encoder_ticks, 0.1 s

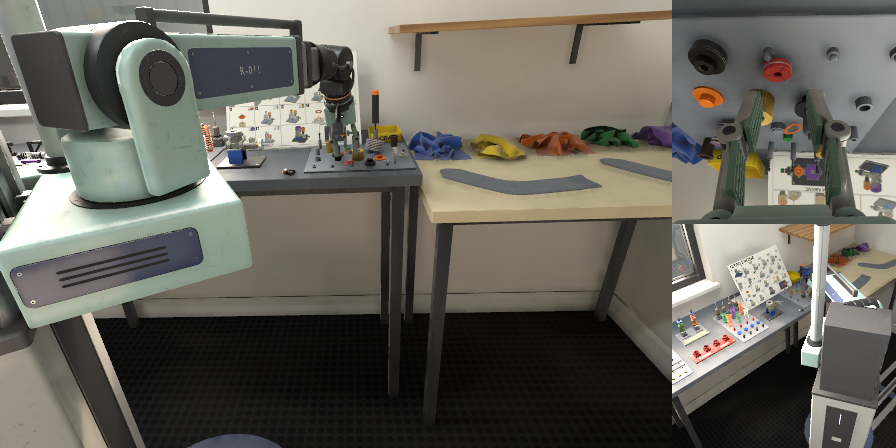R joints -33 88 20 20 6 -67 -29, 526 334 898, 25 27 -93, -86 50 -9, 37. Torso joints 639. Base. Camera 68 -543 1161, 39 81 -44, 89 -45 -5
1673,3047,20,20,2114,1286,1714,37,639,0,0,2048

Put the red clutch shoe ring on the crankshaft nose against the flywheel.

1675,3034,19,19,2105,1309,1699,37,639,0,0,2048
